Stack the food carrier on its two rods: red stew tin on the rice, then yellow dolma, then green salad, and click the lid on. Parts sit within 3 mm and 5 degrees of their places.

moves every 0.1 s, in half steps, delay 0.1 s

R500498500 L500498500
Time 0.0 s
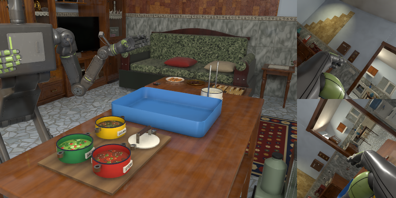C519 R387534464581486557557493418096t515488623i521606624m504606625r487607622l472604602e308605493 L483535587562492422431542441096t515512623i521394624m504394625r487393622l472396602e394611627

R500494500 L500492500
R500480500e500482500 L500480500e500482500
R498462501e500464500 L498462501e497464499
R497450499e501452497 L497450499e502454499
R499448498e501454495 L499448498e507456500
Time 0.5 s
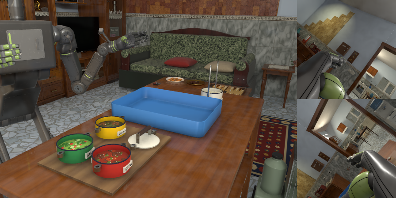C519 R387528464581486557557493418096t515488623i521606624m504606625r487607622l472604602e309601492 L483529587562492422431542441096t515512623i521394624m504394625r487393622l472396602e395607627

R500450500e501456495 L499450498e505456501
R498462501e498460504 L498460501e494458501
R498480501e495472512 L498478501e484468500
hold
hold
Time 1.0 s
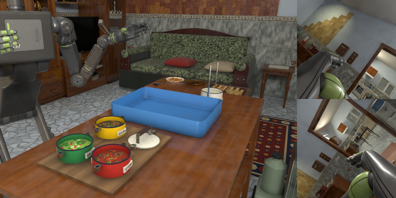C519 R387518464581487557557493418096t515488623i521606624m504606625r487607622l472604602e308590493 L483520586562492422431542441096t515512623i521394624m504394625r487393622l472396602e394596627

hold
hold
hold
B504501496
B514504484
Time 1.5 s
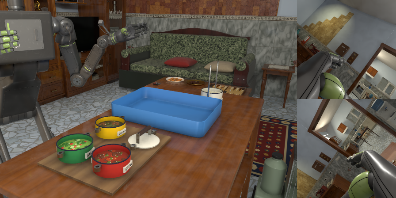C519 R387519464581486557557493418096t515488623i521606624m504606625r487607622l472604602e308590493 L483520586562492422431542441096t515512623i521394624m504394625r487393622l472396602e394595627

B528508469
B540512455
B550514445
B555515439
B556515438
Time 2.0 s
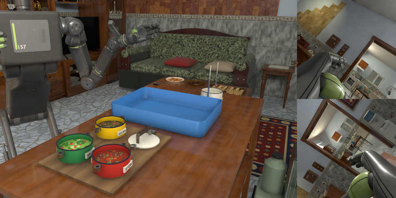C519 R387519447589487545544493410096t515488623i521606624m504606625r487607622l472604602e313589489 L500520555550492414423542452096t515512623i521394624m504394625r487393622l472396602e415595611

B552514442
B545512450
R492496503 B534510461
B522506475
B508502490
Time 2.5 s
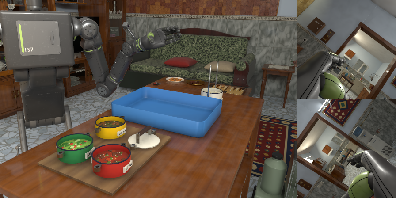C519 R384519426595487527527493404096t515488623i521606624m504606625r487607622l472604602e318590481 L515520510533492406416542467096t515512623i521394624m504394625r487393622l472396602e442595581

hold
hold
hold
hold
hold
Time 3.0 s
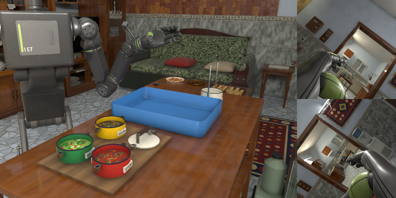C519 R383518427595486527526493404096t515488623i521606624m504606625r487607622l472604602e318590480 L514519510532491406415542467096t515512623i521394624m504394625r487393622l472396602e444595578

hold
hold
hold
E503501
E522504
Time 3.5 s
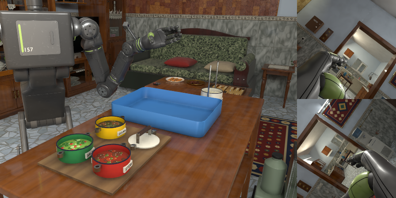C519 R383518426595486527526493404096t515488623i521606624m504606625r487607622l472604602e319590480 L515520509532492406415542467096t515512623i521394624m504394625r487393622l472396602e444595578

E552509
E582515
E597518
E590517
E563512
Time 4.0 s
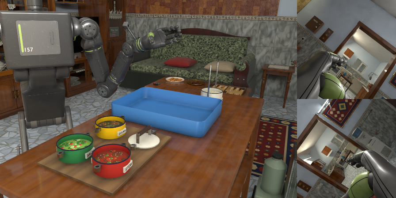C519 R383518426595486527526493404096t515488623i521606624m504606625r487607622l472604602e319590480 L515520509532492406415542467096t515512623i521394624m504394625r487393622l472396602e444595578

hold
hold
hold
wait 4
Lt500502499i500497498m500499499
Lt500509496i500489495m500493497r500497498l500499499
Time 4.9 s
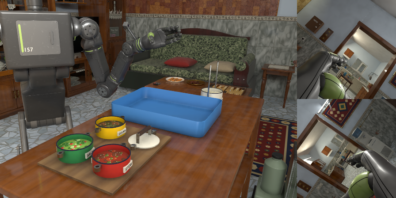C519 R383518426595486527526493404096t515488623i521606624m504606625r487607622l472604602e319590480 L515520509532492406415542467096t515512623i521394624m504394625r487393622l472396602e444595578

Lt500517490i500481488m500485491r500489494l499493495
Lt499519487i500479486m500483489r500485491l499489492
Lt499515488m500484487r500484489l498481484
Lt499509492i500492492m500489491l499486487
Lr500494494l499492492
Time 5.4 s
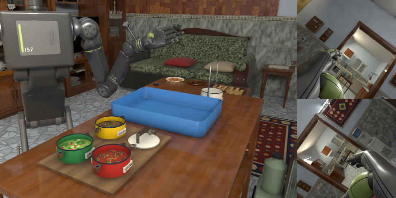C519 R383518426595486527526493404096t515488623i521606624m504606625r487607622l472604602e319590480 L515520509532492406415542467096t514534609i521373610m504374612r487376611l471382592e444595578

Lr500494495l499496495
Lt501500499l499497496
hold
L500500500503500501500r500499499
L504502500506500500500e518490523
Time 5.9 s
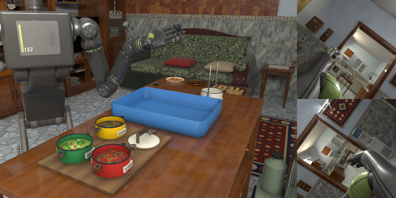C519 R383518426595486527526493404096t515488623i521606624m504606625r487607622l472604602e319590480 L515520509532492406415542467096t515536606i521370607m504370609r487369605l470377586e444595578

L506504500511502500500e529484540
L508504499515502500500e536476548
L510504498520502501500e545468553
L509506496522502502500e552458561
L510506494524502501500e556450566
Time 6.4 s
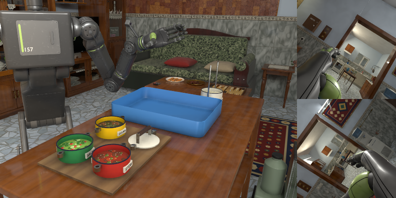C519 R383518426595486527526493404096t515488623i521606624m504606625r487607622l472604602e319589480 L517522509531505405415546475096t515536606i521370607m504370609r487369605l470377586e452590588

L510504492526500500500e563438566
L508504488528500500500e566426562
L507504484529500502500e567418555
L505504479529502502500e567410544
L500504474528502500500e565406534
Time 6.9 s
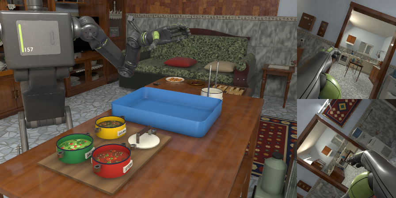C519 R383518426595486527526493404096t515488623i521606624m504606625r487607622l472604602e319589480 L520525506530528409414549487096t515536606i521370607m504370609r487369605l470377586e469573604

L498504473525500499500e561406523
L495502470523500497500e556408512
L489502468521500498500e553410503
L487504467518500497500e546420492
L487506468516502498500e538430483
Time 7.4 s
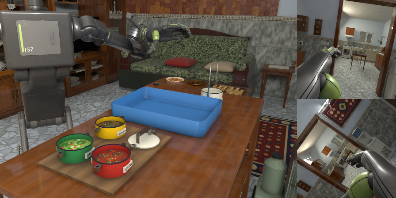C519 R383518426595486527526493404096t515488623i521606624m504606625r487607622l472604602e319589480 L519527498530547417414552499096t515536606i521370607m504370609r487369605l470377585e485548609

L487506473514502497500e531440486
L487504479510502498500e523452487
L489502483508500499500
L494500490
L496498495502500499500
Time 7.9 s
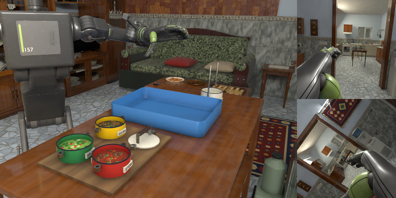C519 R383518426595486527526493404096t515488623i521606624m504606625r487607622l472604602e319590480 L516529492530555422415553505096t515536606i521370607m504370609r487369605l470377585e492533605

hold
hold
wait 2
L494496500
hold
hold
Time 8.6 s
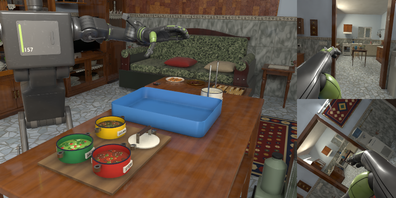C519 R383518426595487527526493404096t515488623i521606624m504606625r487607622l472604602e319590480 L516529492530555422415553505096t515536606i521370607m504370609r487369605l470377585e493532604

L496496501
L498496501
L501500502
L506504504503498501500
L512508508503494503500
L516510509503492503500e499514496
L519516510503492503500e497522497
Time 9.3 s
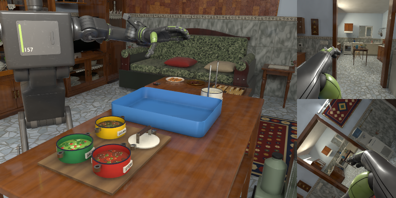C519 R383518426595486527526493404096t515488623i521606624m504606625r487607622l472604602e319590480 L518530492531556423415552504096t515536606i521370607m504370609r487369605l470377585e493533605

L524520512506490504500e497522497
L527526515507488506500e496522495
L527530513507488508500e497526493
L526538511510488509500e497532493
L524542507511490511500e498530484
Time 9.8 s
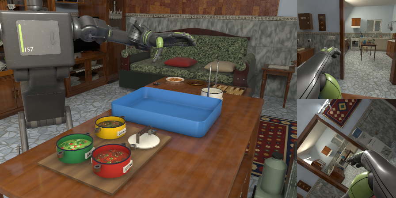C519 R383518426595486527526493404096t515488623i521606624m504606625r487607622l472604602e319590480 L525537496535562429412548498096t515536606i521370607m504370609r487369605l470377585e492539603

L523546504511490513500e498536484
L517550500514492514500e499538477
L513554495514494514500e499538470
L506556487515496516500e501536465
L497556477517498515500e502536456
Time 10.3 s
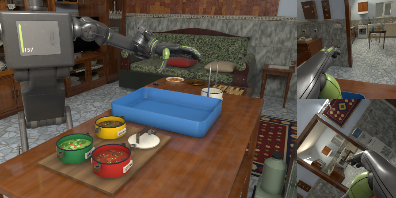C519 R383518426595487527526493404096t515488623i521606624m504606625r487607622l472604602e319590480 L531551497532573440407537496096t515536606i521370607m504370609r487369605l470377585e491549598

L489554468519502516500e505534447
L482552460519506516500e505532447
L473548453520508513500e506528439
L466542447522512511500
L461534440523516508500
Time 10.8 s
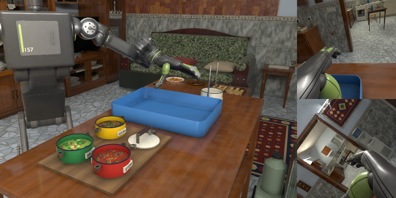C519 R384518426595487527526493404096t515488623i521606624m504606625r487607622l472604602e319590480 L528567488519586453403523504096t515536606i521370607m504370609r487369605l470377585e493558584

L456526438523518508500e507508426
L453516435524520506500e508498424
L450508434524522501500e508490422
L444504430522520500500e505488416
L436502424516518498500e500486412
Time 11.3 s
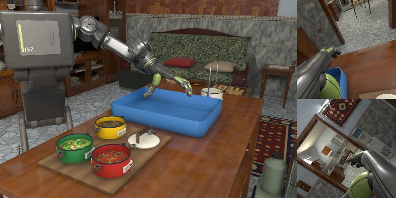C519 R383518426595487527526493404096t515488623i521606624m504606625r487607622l472604602e319589480 L516574471507596472404515525096t515536606i521370607m504370609r487369605l470377585e494559563

L426500415510514498500e493484406
L417498410502508499500e486482405
L413496410497506497500e480480407
L413490416495504493500e478476412
L419484427494504491500e476472419
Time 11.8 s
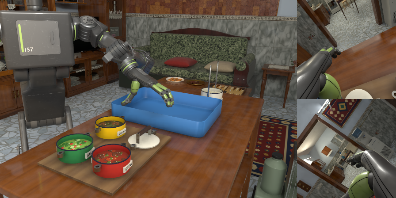C519 R383518426595486527526493404096t515488623i521606624m504606625r487607622l472604602e319589480 L496575449506597479408514536096t515536606i521370607m504370609r487369605l470377585e492554539

L427478434493504488500e477466425
L434476442492504486500e475464432
L441474450492504486500e475464441
L449472458492502486500e475464448
L456474466492502486500e478466455
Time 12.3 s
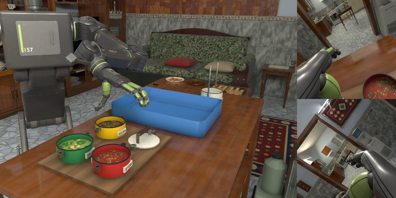C519 R383518426595486527526493404096t515488623i521606624m504606625r487607622l472604602e319590480 L478570431517595473411526538096t515536606i521370607m504370609r487369605l470377585e486546519

L465476471493502488500e478470461
L471476477494502490500e482474471
L478480483494502491500e484480476
L485486489497502493500e489484483
L491490495498500494500e494490491
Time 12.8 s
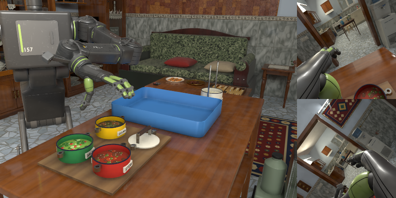C519 R383519426595486527526493404096t515488623i521606624m504606625r487607622l472604602e319590480 L469564423526591467415538537096t515536606i521370607m504370609r487369605l470377585e480538510

hold
hold
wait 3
L501498504
hold
hold
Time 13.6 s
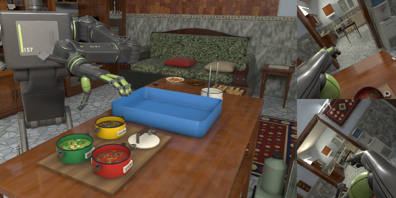C519 R383519426595486527526493404096t515488623i521606624m504606625r487607622l472604602e319590480 L468563422529590466416541537096t515536606i521370607m504370609r487369605l470377585e480537509

hold
L503512501503500503500t500496505i500505505m500506505r500506505l502505506
L506524500509500507500
L507530497514498507500i500506505
L507530497514498507500t500497503i500506504m500505504r500505504
L506532498514498509500t500497503
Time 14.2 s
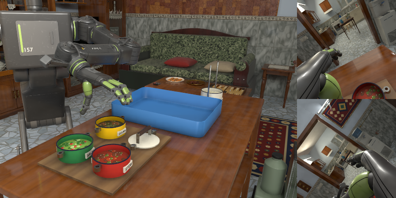C519 R383519426595486527526493404096t515488623i521606624m504606625r487607622l472604602e319590480 L469568421525593472415535539096t515532611i521375612m504375613r487375609l472382592e479538508

L506534498514498509500t500496502
L507532497514498509500t500500499m500501500
L508534499514498509500t500495502i500504502m500502501
L508534499514498507500t500499500i500501500m500500499e490498491
L507532497512498508500t500497502i500502501m500501500e487500490
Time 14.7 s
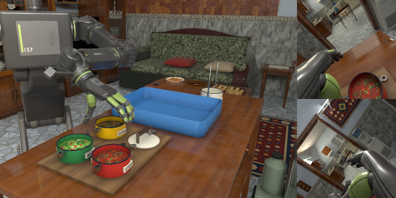C519 R383519426595486527526493404096t515488623i521606624m504606625r487607622l472604602e319590480 L471578421518597486412522541096t515529613i521380615m504379616r487378612l472383592e476540506

L507530497513498510500t500493504i500504502m500502501
L506534500514498509500t500489506i500506503m500504502
L507534497514498507500
L507534497514498507500t500507496i500494497m500497499
L507534497514500509500
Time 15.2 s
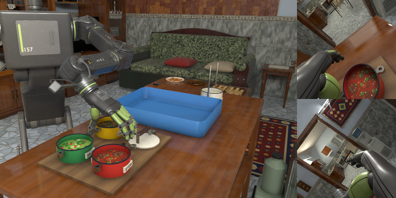C519 R383519426595486527526493404096t515488623i521606624m504606625r487607622l472604602e319589480 L473587420510600499410509541096t515518619i521387618m504383617r487378612l472383592e472541504

L508534499512500508500t500509495i500494497
L504534500509498505500
L504534500506498504500
L503530501
L501526504
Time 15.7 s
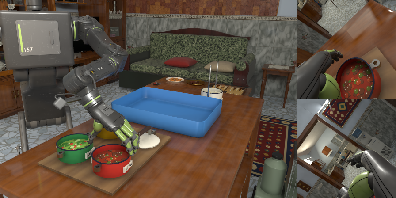C519 R383519426595486527526493404096t515488623i521606624m504606625r487607622l472604602e319589480 L474597419503600509409499541096t515527614i521379615m504379616r487378612l472383592e466543501

L500524504500500500500
L501520502
L501512502
hold
hold
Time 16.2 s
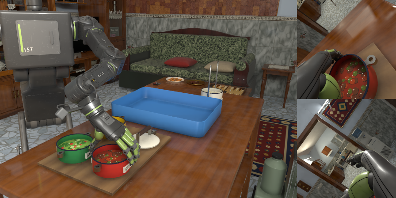C519 R383519426595486527526493404096t515488623i521606624m504606625r487607622l472604602e319589480 L474604419503599510409498541096t515527614i521379615m504379616r487378612l472383592e464546500

hold
Lt500495503i500504503m500505503r500505504l500505505
hold
Li500504503m500505503r500505504l500505504
Li500505503m500504503r500506504l500506505
Lt500499501i500501501m500504503r500506504l500509506
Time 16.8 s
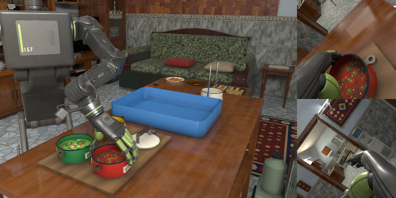C519 R383519426595486527526493404096t515488623i521606624m504606625r487607622l472604602e319589480 L474604419503599510409498541096t515522617i521383617m504384619r487384617l472390598e465546501

Lt500498501i500499499m500504503r500507503
L499498503t500497502m500505503r500507503
Lt500496502i500499499m500505503r500506502l500502501
Lt500497502m500505503r500504501l500503501
Lt500495503i500499500m500501500r500506500l500501500
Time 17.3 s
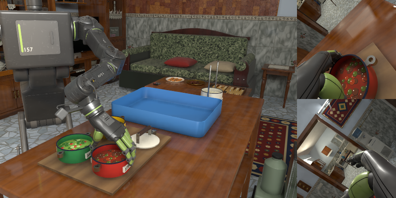C519 R383519426595486527526493404096t515488623i521606624m504606625r487607622l472604602e319589480 L474604419503599510409498541096t515519619i521383617m504390624r488394621l472399604e464546500

Lt500489503i500505502m500504500r500497499l500495497
Lt501474505i500512504m500508500
Lt501462504i500518505m500513501
Lt501467503i499516505m500516502
L503494501i499518506m501519503r500504501
L501488502t500471503m501520503
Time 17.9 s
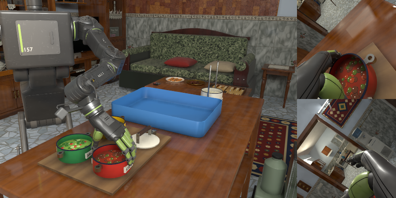C519 R383519426595486527526493404096t515488623i521606624m504606625r487607622l472604602e319589480 L474603419502599510409498541096t515510622i521385617m503388623r487391620l472395601e464546500

L503476507i499520507m501521503
L508458516
L520444533t498470502r501499500e547476522
L534434553
L548436571
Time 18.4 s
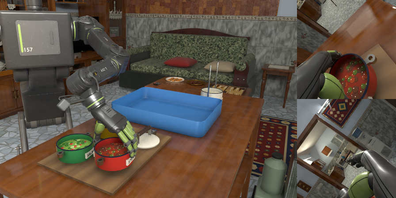C519 R383519426595486527526493404096t515488623i521606624m504606625r487607622l472604602e318590480 L476596422503599510409499541096t516510623i521385618m503388624r487393621l472395601e470543503

L554440582t497471502r501505501
L555448586
L556452587
L556456587
L557458589t496472502i499521506m502522502e553478584
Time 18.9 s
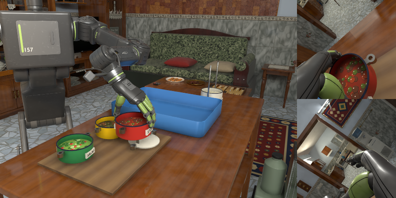C519 R383518426595486527526493404096t515488623i521606624m504606625r487607622l472604602e318590480 L490582443503600509409499541096t516510623i521384618m503387624r487393621l472395601e490540522

L557458589e547474587
L559460589500502500500e541474591
L559462589
L557464589500502500500
L555464590
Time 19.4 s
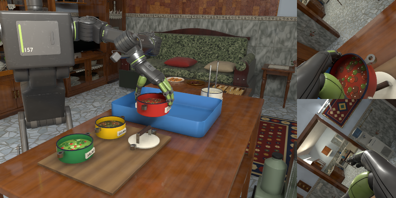C519 R383518426595487527526493404096t515488623i521606624m504606625r487607622l472604602e319590480 L506573467503600509409499542096t515510623i522385618m504387624r488392621l472395601e502533547

L557464589500502500500t496473502i498521506
L558466591
L558466591498502501500
L558466591
L557466589500502500500
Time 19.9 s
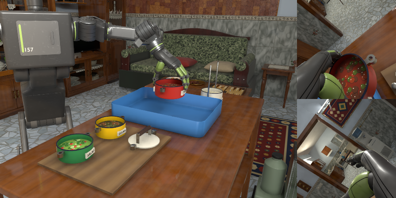C519 R384518426595487527526493404096t515488623i521606624m504606625r487607622l472604602e319590480 L521565491503600509410499544096t515510623i522385618m504387624r488392621l472395601e504527574

L555468590500502500500
L558470591500502500500
L558468591498502501500t497474502m502523502
L558468591497502499500
L556470592
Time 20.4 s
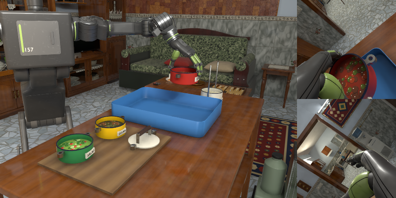C519 R383518426595486527526493404096t515488623i521606624m504606625r487607622l472604602e319590480 L537557515502600508411498546096t515510623i522385618m504387624r488392621l472395601e498518597

L557472594500502500500e469484553
L558472591500502500500t497475502i497522506e469488547
L558472591e472488539
L557474594499502498500
L558472591
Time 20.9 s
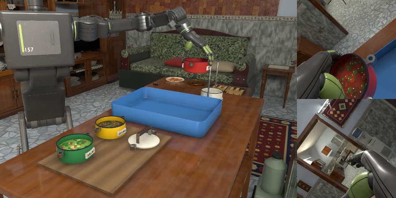C519 R384518426595487527526493404096t515488623i521606624m504606625r487607622l472604602e319589480 L553551539502600507412498547096t515510623i521385618m504388624r487392621l472395601e490512611

L558474591
L556476592
L557478594
L555478590
L556482587
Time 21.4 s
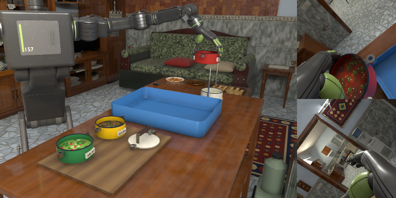C519 R383518426595486527526493404096t515488623i521606624m504606625r487607622l472604602e319589480 L570546564502600507412499548096t515510623i521385618m504388624r487392621l472395601e487511615

L553486584
L547494576t498475502r501505502
L537502561
L524512544
L513524527i497523506r501507502
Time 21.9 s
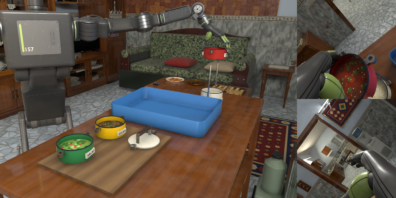C519 R384518426595487527526493404096t515488623i521606624m504606625r487607622l472604602e318589480 L584545585502600506412499548096t515510623i521385618m504388624r487393621l472395601e491513609

L506524515
hold
Lm502523502r501505501
hold
hold
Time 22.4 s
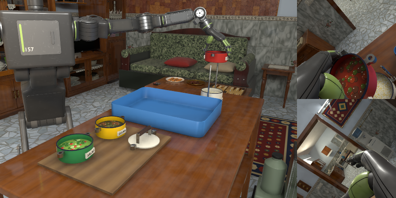C519 R383518426595487527526493404096t515488623i521606624m504606625r487607622l472604602e318589480 L586549588502600506413499548096t516510623i521385618m504388624r487393621l472395601e492514608

Lr501503501
L496496500
L494494496
L494494496m503524503r501506502
L495494498
hold
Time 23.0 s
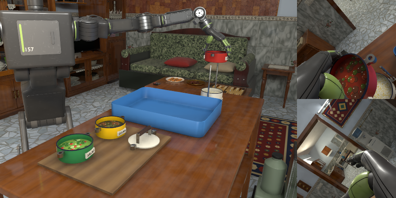C519 R383518426595487527526493404096t515488623i521606624m504606625r487607622l472604602e318589480 L586549588502600507412499548096t516511623i521385618m504388624r487393621l472395601e491514609

Li498523507r501504501
hold
L494504500502502499500
L492516501504504499500
L492526501504502499500
